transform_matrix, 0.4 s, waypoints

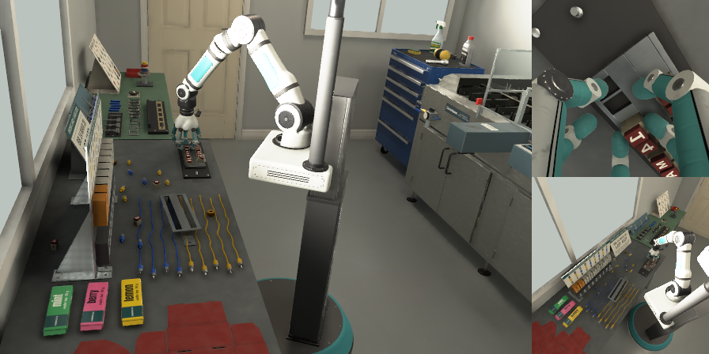R 552 -177 41, 3 -6 -100, -43 90 -7, 47, tips 0 -32 147, 31 -10 146, 19 25 147, -18 25 146, -31 -10 146. Base. Camera -221 1751 883, 19 -89 -42, -97 -24 8
matrix: -0.901 -0.433 0.027 0.552 -0.433 0.899 -0.063 -0.177 0.003 -0.068 -0.998 0.041; gripper: 0.047; thumb: 0.000 -0.032 0.147; index: 0.031 -0.010 0.146; middle: 0.019 0.025 0.147; ring: -0.018 0.025 0.146; little: -0.031 -0.010 0.146
base: 0.000 0.000 0.000

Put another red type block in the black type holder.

matrix: -0.902 -0.432 0.027 0.553 -0.433 0.899 -0.063 -0.179 0.003 -0.069 -0.998 0.040; gripper: 0.064; thumb: 0.000 -0.039 0.147; index: 0.038 -0.012 0.146; middle: 0.022 0.033 0.146; ring: -0.023 0.035 0.146; little: -0.037 -0.012 0.146
